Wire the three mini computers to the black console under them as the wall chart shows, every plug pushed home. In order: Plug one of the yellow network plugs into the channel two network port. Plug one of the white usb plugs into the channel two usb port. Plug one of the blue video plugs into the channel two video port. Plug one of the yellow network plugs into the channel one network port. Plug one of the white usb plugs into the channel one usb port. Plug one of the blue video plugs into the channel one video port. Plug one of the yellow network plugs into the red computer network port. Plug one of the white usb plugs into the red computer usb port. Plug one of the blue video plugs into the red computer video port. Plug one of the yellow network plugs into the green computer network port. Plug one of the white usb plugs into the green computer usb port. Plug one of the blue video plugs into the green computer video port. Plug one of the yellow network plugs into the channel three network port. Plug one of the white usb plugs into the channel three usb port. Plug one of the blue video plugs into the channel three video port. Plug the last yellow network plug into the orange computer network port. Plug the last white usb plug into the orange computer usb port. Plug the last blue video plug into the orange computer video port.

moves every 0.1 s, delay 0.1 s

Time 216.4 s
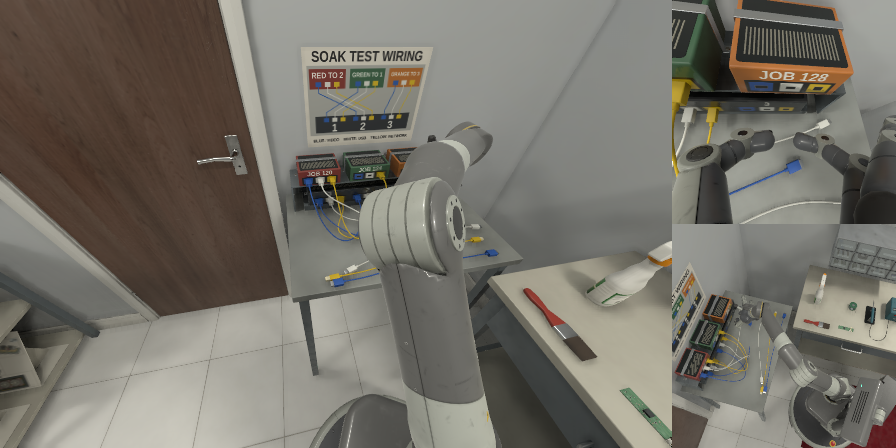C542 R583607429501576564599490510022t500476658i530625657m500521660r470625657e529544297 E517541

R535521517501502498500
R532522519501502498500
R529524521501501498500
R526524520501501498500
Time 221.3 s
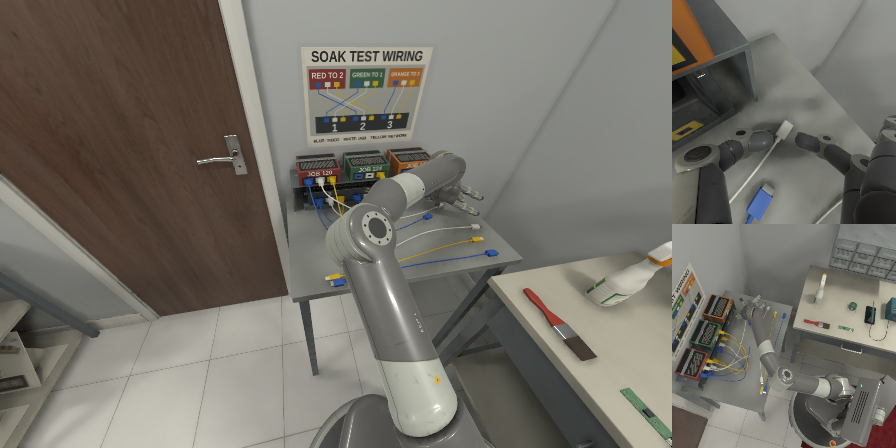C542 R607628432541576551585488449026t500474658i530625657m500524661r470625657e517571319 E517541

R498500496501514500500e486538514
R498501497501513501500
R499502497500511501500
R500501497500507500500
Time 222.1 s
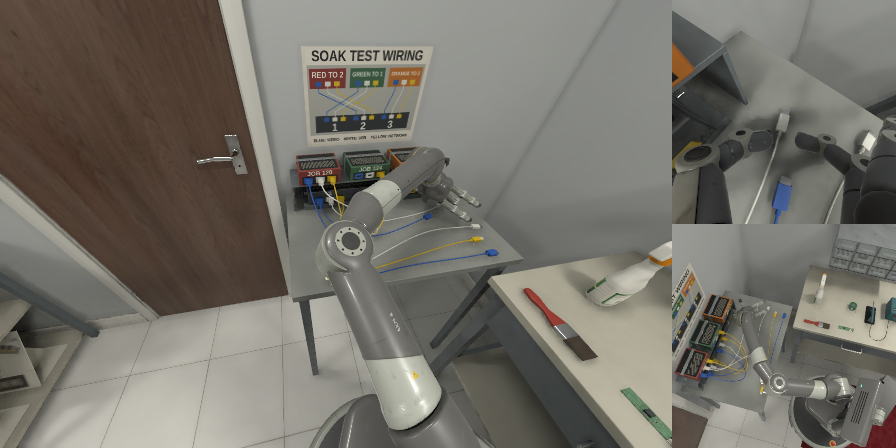C542 R605627430553576538567490426026t500474658i530625657m500524661r470625657e511584323 E517541

hold
R505504502t500497500m500503500
R509508505
R512513507
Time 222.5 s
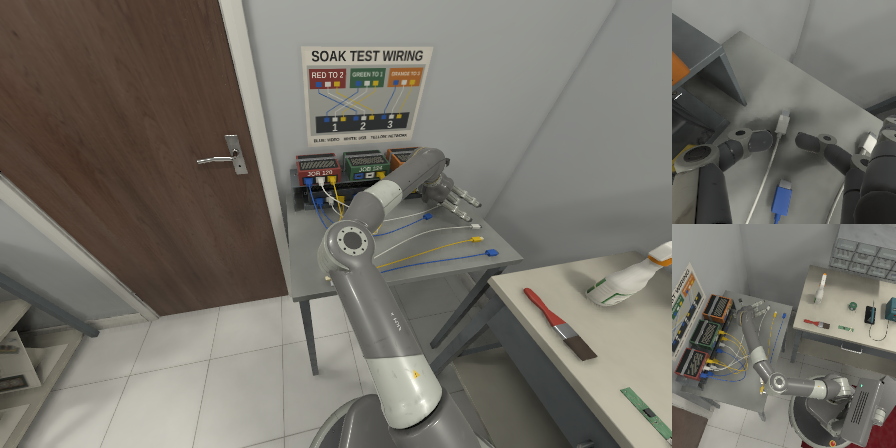C542 R607629432553576537567489427028t500473658i530625657m500525661r470625657e512584324 E517541

R511515507500501500500
R507515503
R502512500
R501508498
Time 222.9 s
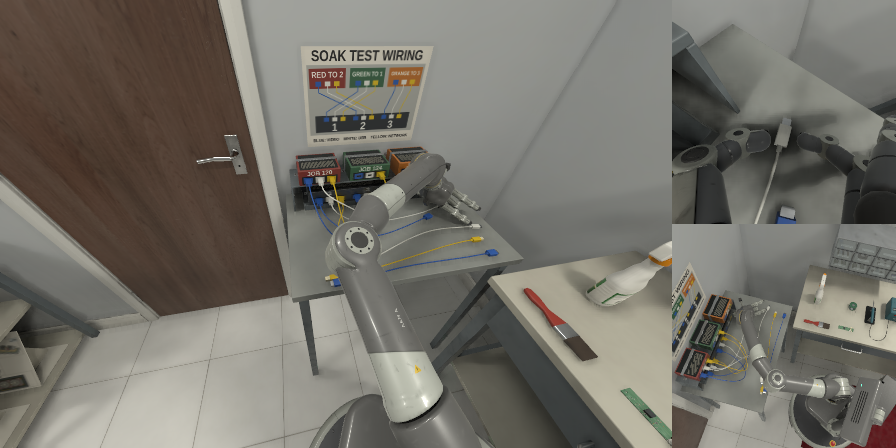C542 R610635434553576536566489426032t500472658i530625657m500526661r470625657e515589328 E517541

R501506498r500499501
Rm500500499
Rr500499501
hold
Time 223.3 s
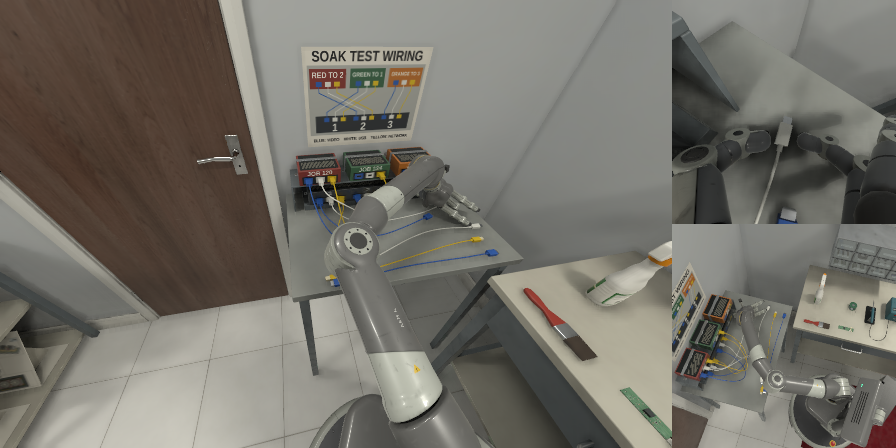C542 R610636434554576536566489426031t500472657i530625657m500526660r470626656e515589328 E517541

hold
Rt500504501m500495500
hold
Rt500504501
Rt500503501m500495500
Rm500495500
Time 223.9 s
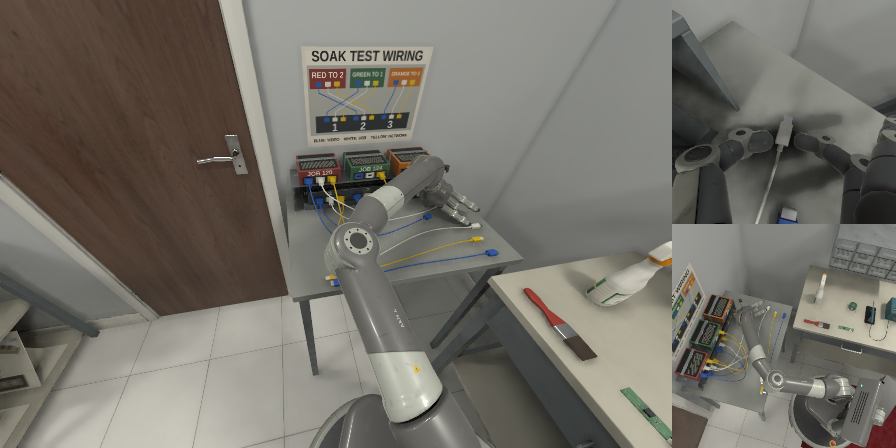C542 R610636434554576537566489426024t500475657i530625657m500522660r470626656e515589328 E517541

Rt500503500m500495500
Rt500503500m500495500
Rt500504500m500495500
Rt500499501m500499500
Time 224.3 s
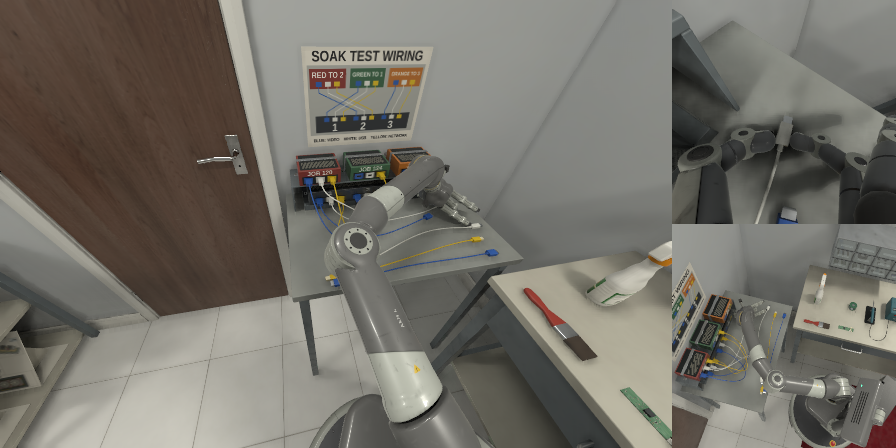C542 R610636434554576537566489426016t500478657i530625657m500517660r470626656e515589328 E517541

Rt500505498i500498502m500489494r500497503
Rt500512493i500494505m500479486r500493506
Rt500517490i500491508m500473480r500490508
Ri500492507m500474482r500491508
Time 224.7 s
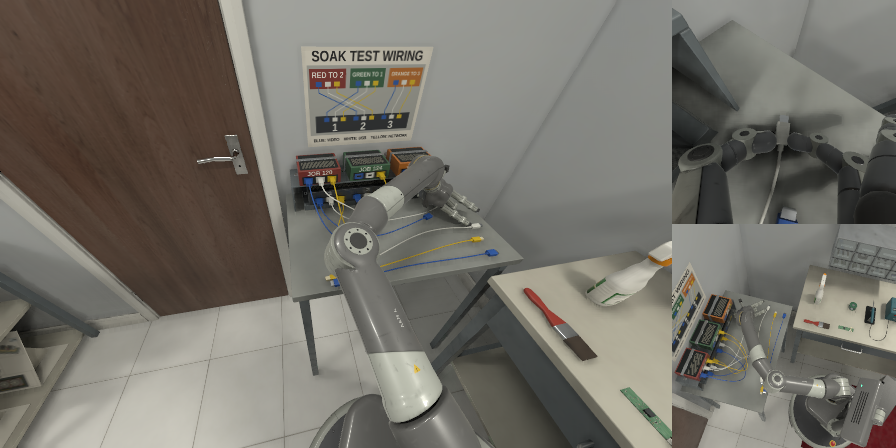C542 R610636434554576536566488426012t500479657i530622659m500514659r470626656e515589328 E517541

Rt500518491i500492506m500473482r500493506
R502504499502499501500i500492506r500493506
Rr500489509
Rt500518490i500498501m500472481r500488509
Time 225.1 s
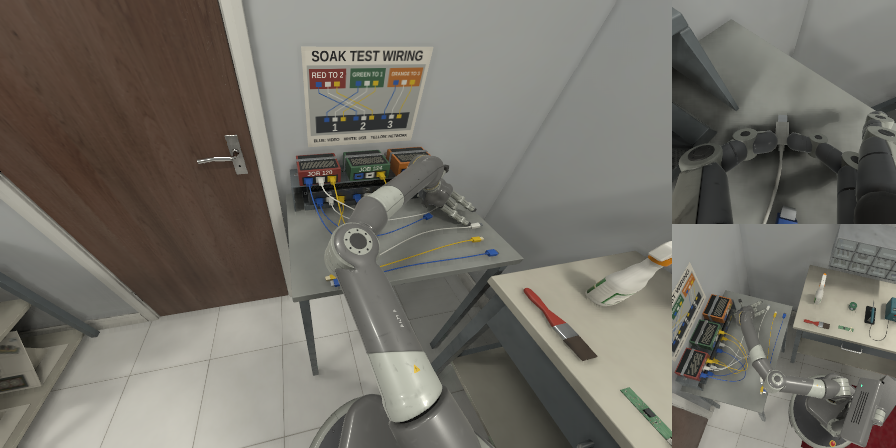C542 R610636434554576536566488426010t500480657i530609670m500514659r470622659e515589328 E517541

Ri500507495r500504496
Ri500509494r500507493
Ri500510492r500510490
Ri500507494r500511489
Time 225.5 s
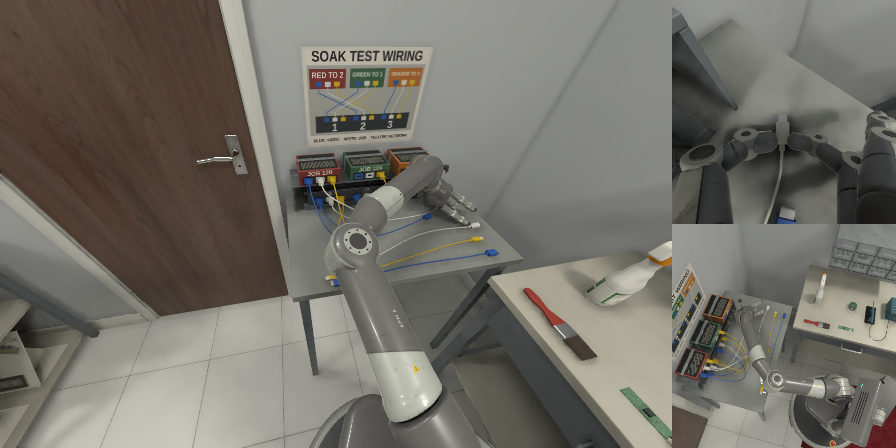C542 R610636434554576536566488426010t500481657i530615665m500514659r470622659e515589328 E517541

Ri500506495r500511489
Rr500508491
Ri500506495r500499501
hold
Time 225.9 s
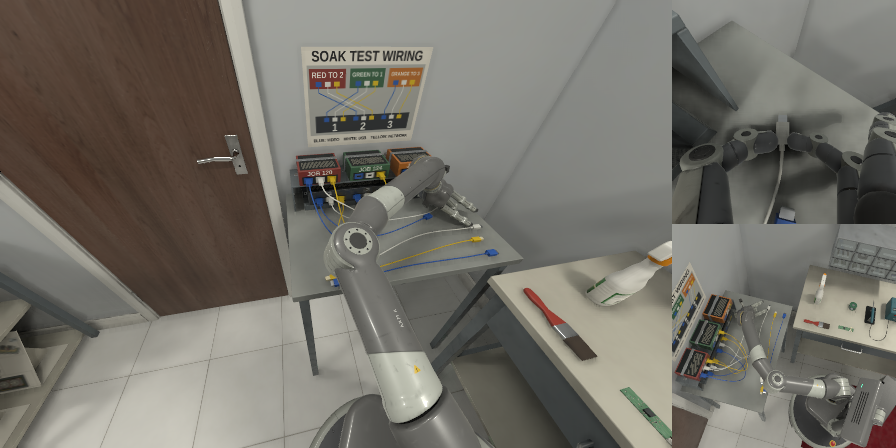C542 R610636434554576537567489426010t500481657i530618663m500514659r470631650e515589328 E517541

hold
hold
R501502500
R501498499
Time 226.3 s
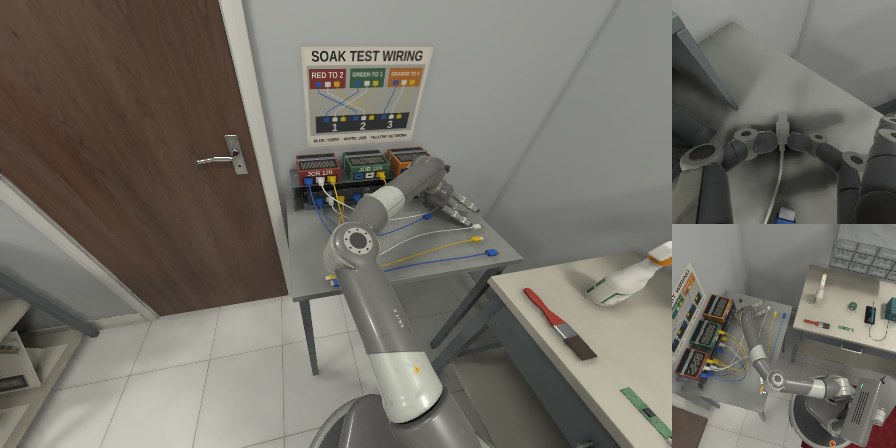C542 R610636434553576537567489426010t500481657i530622659m500514659r470628653e515588328 E517541

R499490495500497500500
R497480490501494500500
R493472483501491501500
R488470476500487501500e487473480
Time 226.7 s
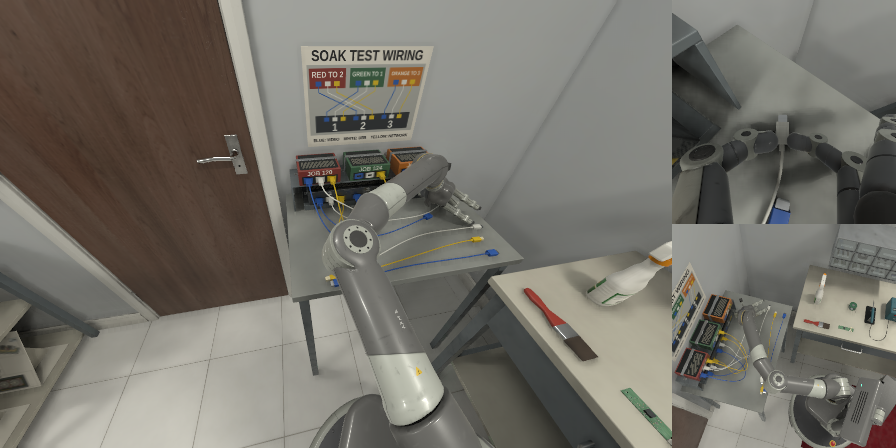C542 R609632432552576540570490429010t500481657i530622659m500514660r470628654e514584325 E517541

R485469470500485501500
R482471466500484501500
R480474464500484501500
R478475465500484501500
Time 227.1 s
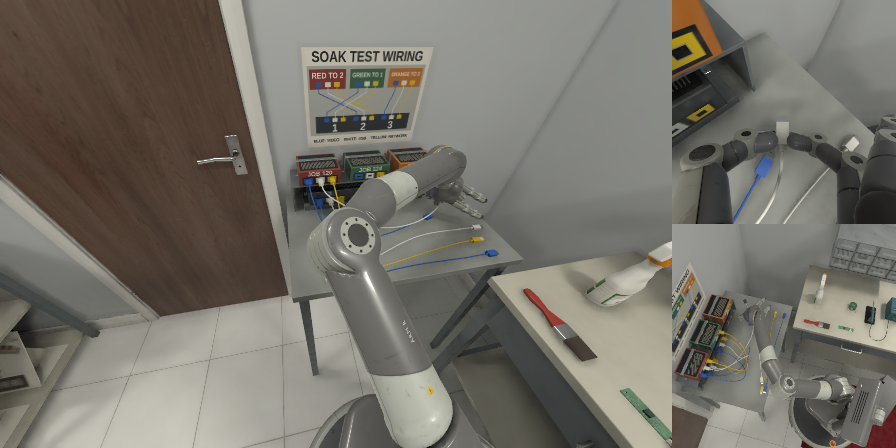C542 R602619420541576550584490447010t500481657i530622659m500514660r470628654e510564309 E517541

R475476467500484502500
R473478468500484502500
R468480472500484501500
R464481478499483501500e498487470
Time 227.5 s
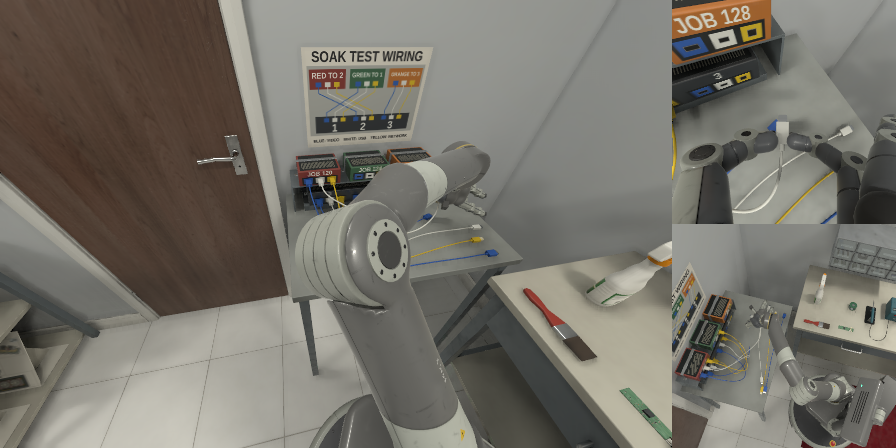C542 R590609406525576560595492469010t500481657i530622659m500514660r470628654e512544286 E517541

R460483487499483501500
R458486495500484502500
R456489504499484502500
R457493512499485501500
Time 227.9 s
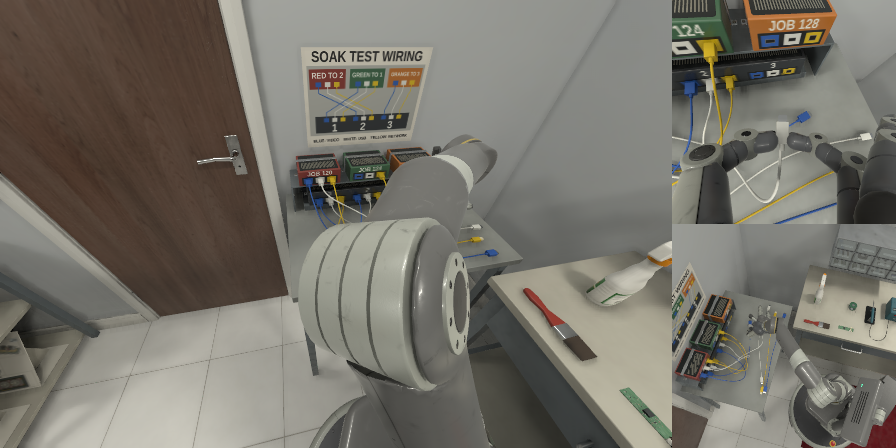C542 R572602401508577564600494495010t500481657i530622659m500514660r470628654e516535270 E517541

R458497520500488501500
R460499524501492501500
R464501525500496501500
R467503526
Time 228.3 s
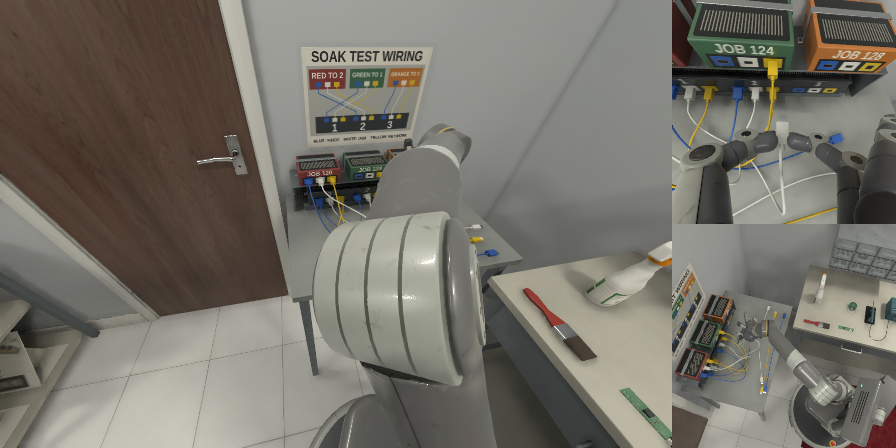C542 R553601409496577563599494513010t500481657i530622659m500514660r470628654e517536272 E517541

R474504524501499500500e474528535
R481504521
R487503516
R493503511
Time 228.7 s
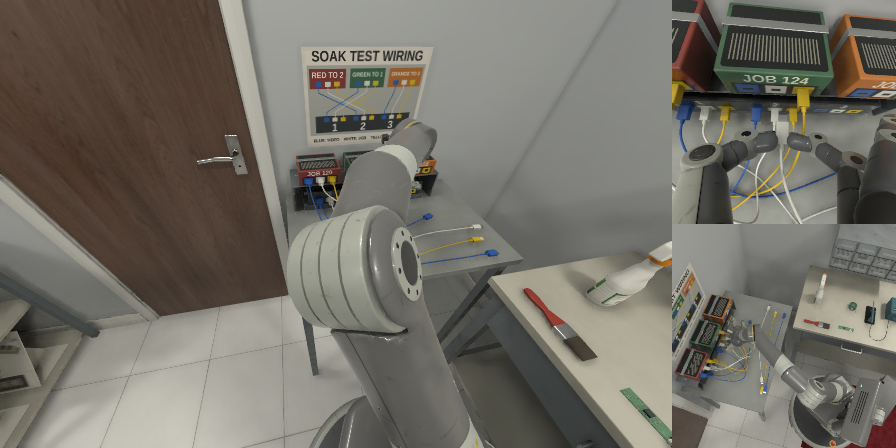C542 R540603422495578563599495515010t500481657i530622659m500514660r470628654e510543283 E517541

R496501506
R498500503
hold
hold
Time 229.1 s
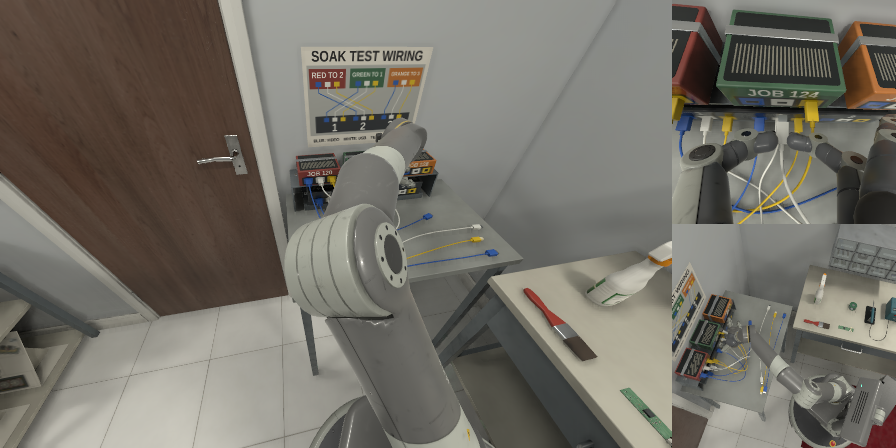C542 R538604425495577563599495515010t500481657i530622659m500514660r470628654e510545285 E517541

hold
hold
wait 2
R501498497
hold
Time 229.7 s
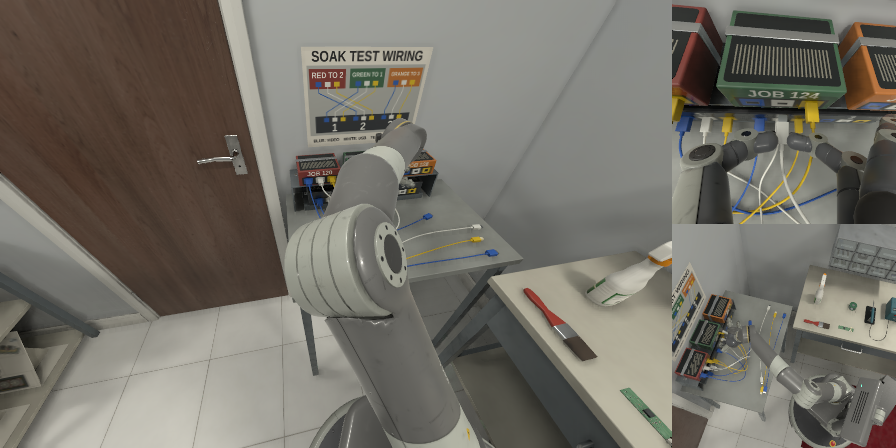C542 R538604425495577563599495515010t500481657i530622659m500514660r470628654e510545285 E517541

hold
hold
R500499500
R500499502500501500500
R500499504
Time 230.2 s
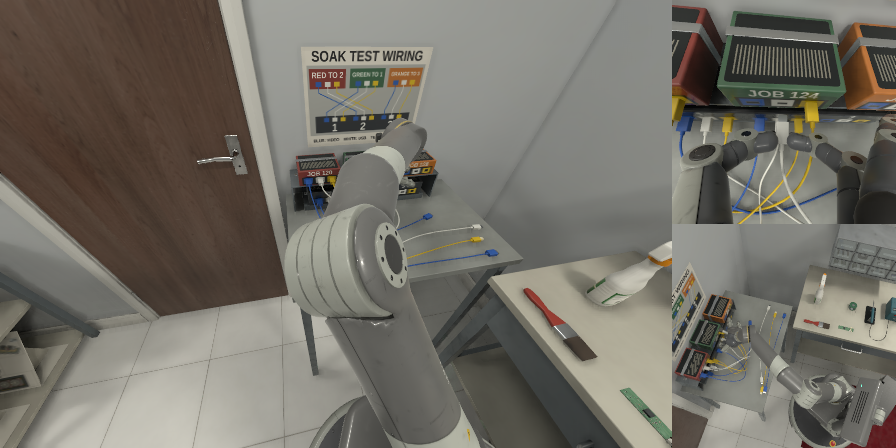C542 R538604425495577563599495515010t500481657i530622659m500514660r470628654e510545285 E517541

R500500506500502500500
R499499507
R498499506501501500500
R500499504
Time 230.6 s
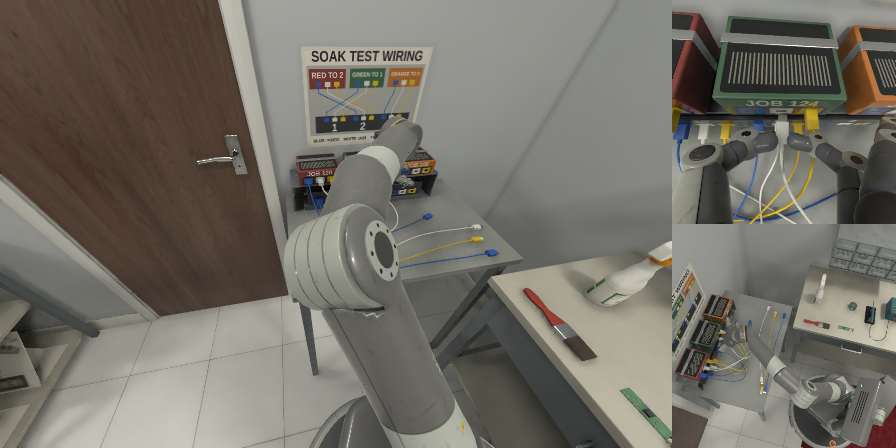C542 R537604429496578563599495513010t500481657i530622659m500514660r470628654e509547288 E517541

R501499503
R501499502
hold
R501499500
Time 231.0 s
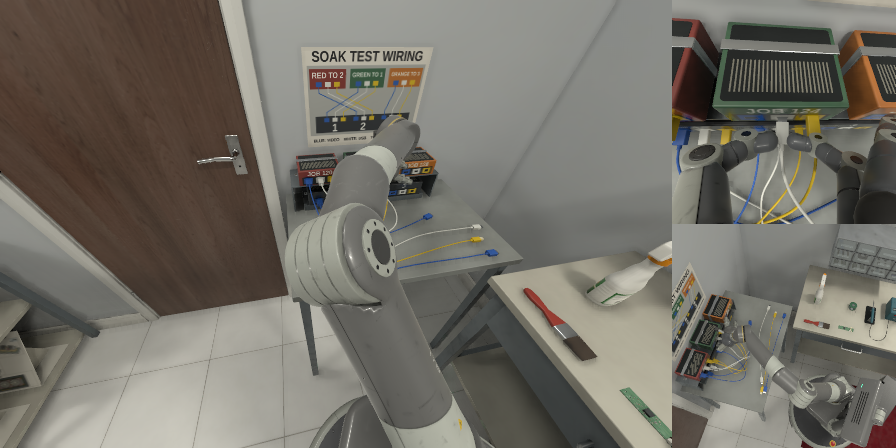C542 R537604431496577563599495512010t500481657i530622659m500514660r470628654e509548290 E517541

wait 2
R501499501
R501500503
R501500505
R501501507
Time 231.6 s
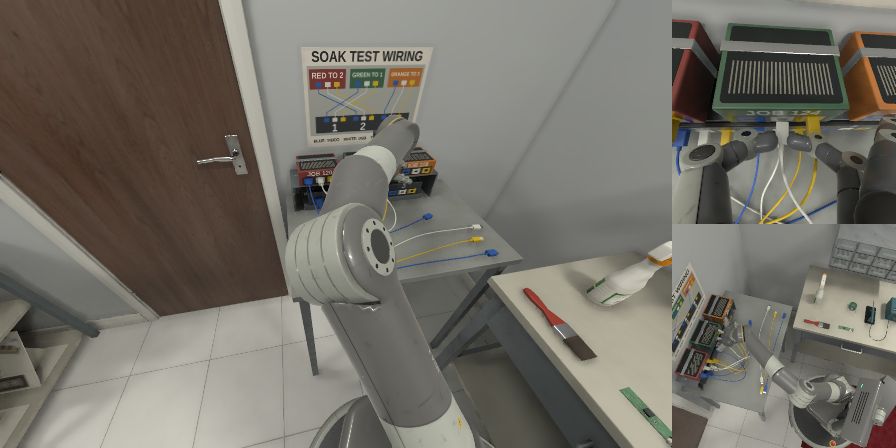C542 R537604431496577563599495512010t500481657i530622659m500513660r470628654e509548290 E517541

R501502507
R501502505
hold
R501502504i500506494r500497503
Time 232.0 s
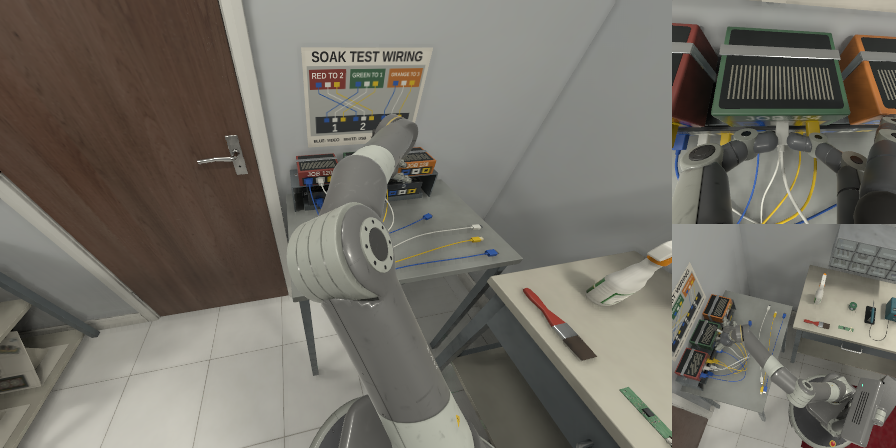C542 R536604433496577564599495512010t500481657i530622659m500514660r470628654e508549292 E517541

hold
Ri500506494
Rt500513492i500504496m500478486
R501501503t500505498i500501499m500492496r500501499
R501501502t500499500i500499501m500501500
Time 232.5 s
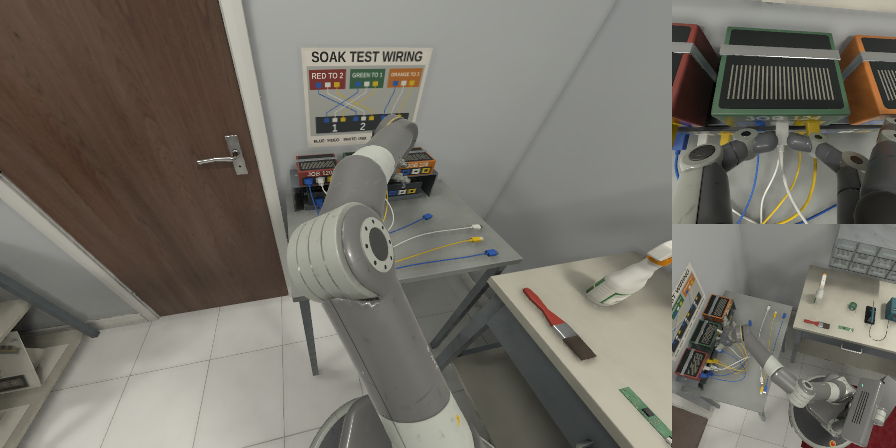C542 R536604433496577564599495512010t500480657i530626656m500513659r470625657e509549292 E517541

R501500501t500498500i500499501m500502500
R501500499t500497500m500504500
R500499497t500496500m500504500
Rt500496501m500507501
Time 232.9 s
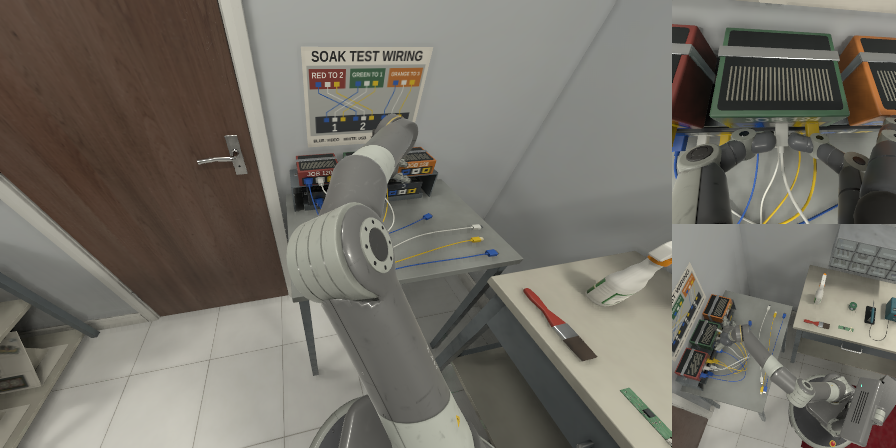C542 R537604433497577564599495512015t500478657i530625657m500516659r470625657e508549291 E517541

R501499497t500499501i500501499m500507501r500500499
Ri500500499
Rm500505502
Rr500503497
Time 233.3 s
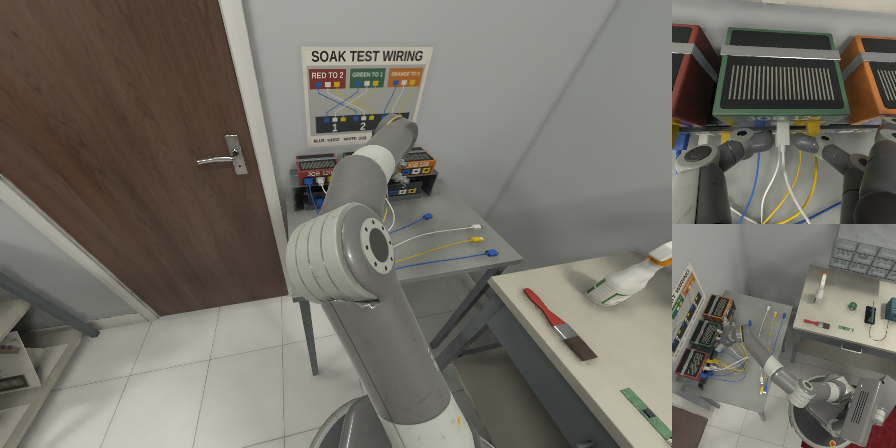C542 R536603432497577564599495512022t500476658i530623659m500521659r470621660e508549291 E517541

Rr500503497
R501498498r500503497
R501495497m500502501
R502490494500501500500i500505495m500501501r500503497
R503484490500503500500i500504496m500498500r500503497
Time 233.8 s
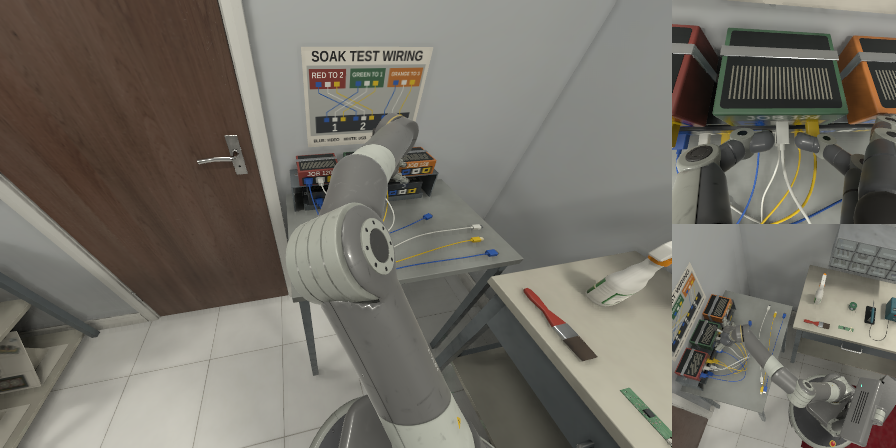C542 R537603432497577564599495512024t500476658i530620661m500524661r470619662e509549290 E517541

R506480485500506500500i500503497r500503497
R509478480501509500500m500498499r500503497e482511500
R514479477501512499500i500503497
R518481475500514499500i500506495
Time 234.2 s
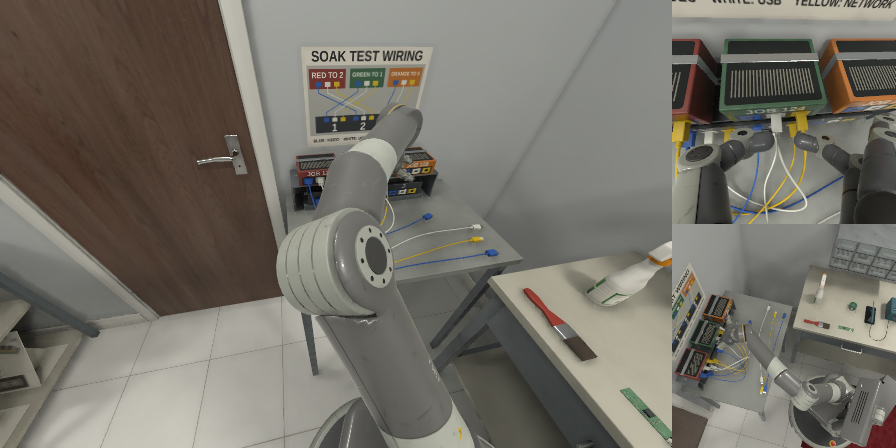C542 R540594425504577564600495500023t500476658i530618662m500522660r470616664e504547283 E517541

R524484476500516499500m500499500
R528488479500516499500i500507493r500506495
R531494483499516498500i500503497
R534500486499516498500i500502498
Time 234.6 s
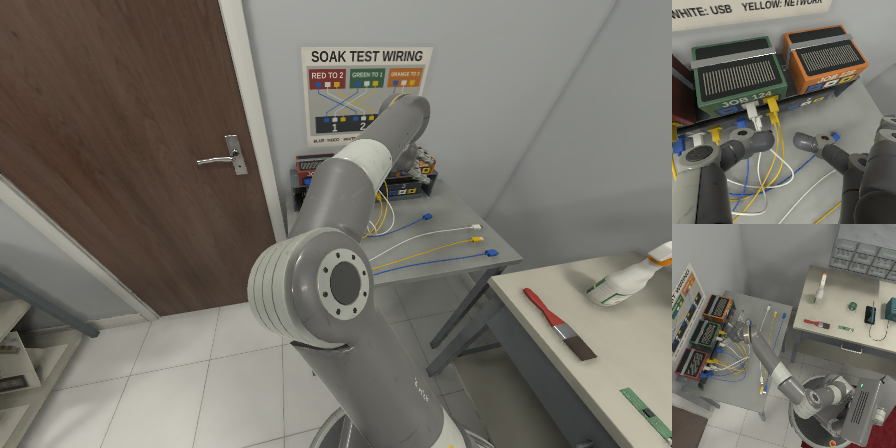C542 R550588417518577562598494479022t500476658i530623658m500521660r470616664e500548281 E517541

R535506489500516499500r500505496
R534512491500516499500i500504496r500505496
R532517494500516499500r500505496
R529521497500516499500r500504496
